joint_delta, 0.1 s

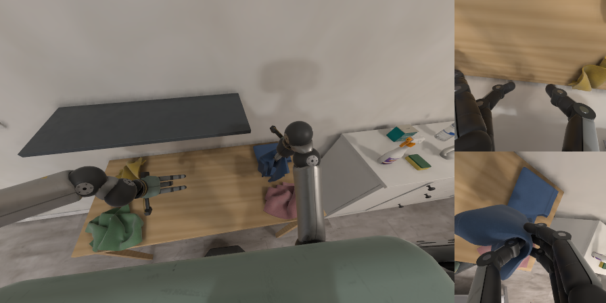R joints 6 5 4 128 -17 -112 67, 508 -295 273, 38 -21 -90, 48 -79 39, 5, tips 0 -16 143, 23 -1 144, 0 7 148, -23 -2 145. L joints 62 71 -89 135 -49 -46 43, 447 245 203, 51 -10 -85, 5 99 -9, 50, tips 0 35 145, 23 -102 130, 0 -33 147, -23 -102 129. Torso joints 863. Base. Head -6 52. Camera 129 -7 803, 61 -7 -79, -10 -99 0

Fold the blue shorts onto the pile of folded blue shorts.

R542499531452523487502495t500523489i500492496m500482491r500491495 L500500500500500500500501t500500500i500499500m500500500r500500500 B500500500 E500499
